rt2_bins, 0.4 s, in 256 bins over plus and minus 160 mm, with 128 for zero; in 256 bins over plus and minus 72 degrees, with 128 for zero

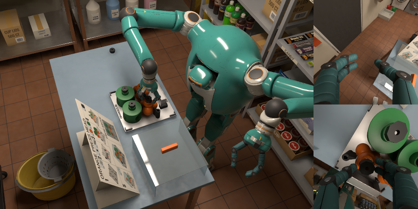R 383 -100 118, -1 -1 -100, 43 -90 0, 41, tips 0 -29 145, 12 29 147, -12 29 146. L 425 503 379, 64 20 -74, 31 -95 1, 39, tips 0 29 146, 12 -27 147, -12 -27 147. Base. Camera 984 696 1376, -39 -47 -79, -80 60 3

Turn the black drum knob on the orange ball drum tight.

0 128 128 128 129 128 213 172 128 128 128 128 128 128 128 128 128 128 128 128 128 128 128 174 128 128 128 128 128 128 128 128 128 128 128 128
